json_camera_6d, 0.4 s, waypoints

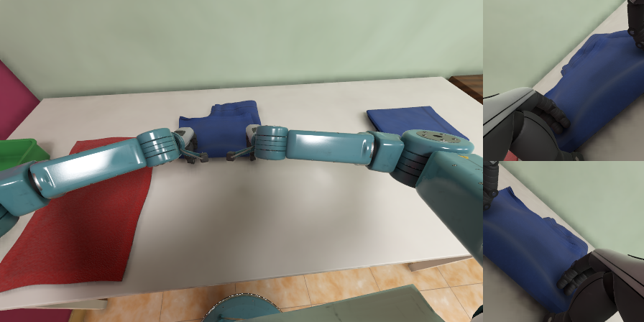R 32 -35 624, -5 49 87, -6 -87 48, 39, tips 15 20 124, 21 74 125, 5 74 125. L -156 -25 616, 3 49 87, 6 87 -49, 39, tips 15 -20 124, 21 -74 125, 4 -74 125. Base. Head -10 52. Camera 1288, 0 -62 -79
{"right": {"position": [0.032, -0.035, 0.624], "rotation": [-0.997, 0.026, -0.070, -0.056, -0.873, 0.484], "gripper": 0.039, "thumb": [0.015, 0.020, 0.124], "index": [0.021, 0.074, 0.125], "middle": [0.005, 0.074, 0.125]}, "left": {"position": [-0.156, -0.025, 0.616], "rotation": [0.998, -0.065, 0.005, 0.059, 0.872, -0.486], "gripper": 0.039, "thumb": [0.015, -0.020, 0.124], "index": [0.021, -0.074, 0.125], "middle": [0.004, -0.074, 0.125]}, "base": [0.000, 0.000, 0.000], "head": [-0.173, 0.906]}

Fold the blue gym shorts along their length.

{"right": {"position": [0.031, -0.037, 0.628], "rotation": [-0.997, 0.024, -0.068, -0.053, -0.886, 0.460], "gripper": 0.000, "thumb": [0.017, 0.050, 0.116], "index": [0.020, 0.053, 0.120], "middle": [0.005, 0.062, 0.122]}, "left": {"position": [-0.157, -0.028, 0.622], "rotation": [0.998, -0.065, 0.002, 0.059, 0.887, -0.459], "gripper": 0.000, "thumb": [0.017, -0.049, 0.117], "index": [0.020, -0.053, 0.121], "middle": [0.004, -0.063, 0.123]}, "base": [0.000, 0.000, 0.000], "head": [-0.173, 0.906]}
